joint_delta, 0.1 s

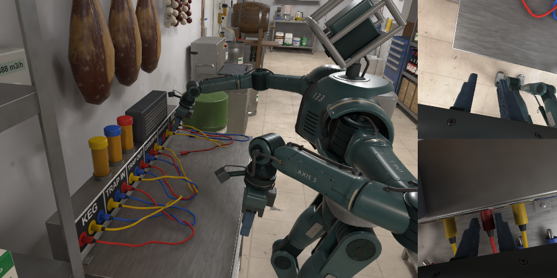R joints 84 40 -93 58 82 -58 20, 672 -338 66, 41 1 -91, 1 -100 -1, 24. L joints 98 103 -93 138 88 -88 36, 287 379 142, 14 0 -99, 1 -100 0, 32. Torso joints 437. Base. Camera 273 1003 647, 16 -90 -42, -98 -19 3

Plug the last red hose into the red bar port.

R500501500500501500497508 B500500500
